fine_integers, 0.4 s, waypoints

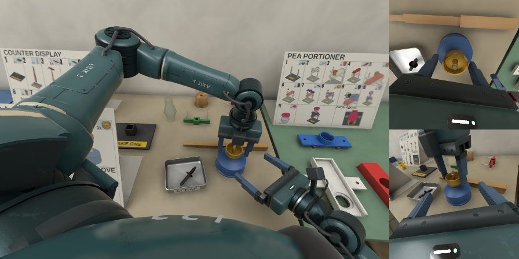R 400 32 101, 40 88 -24, 91 -41 0, 110. L 434 109 90, 0 0 -100, 33 -94 0, 72. Base. Head 32 46. Camera 97 43 512, 59 37 -72, 53 -84 0
40028,3200,10058,-17254,-11153,-13572,10986,43413,10878,9000,30935,5326,9,7247,0,0,0,5645,7973

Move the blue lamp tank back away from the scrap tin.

39806,2626,10858,-17234,-11141,-13575,10986,43402,10906,8944,30572,7117,21,4447,1,-18,1,5618,7959
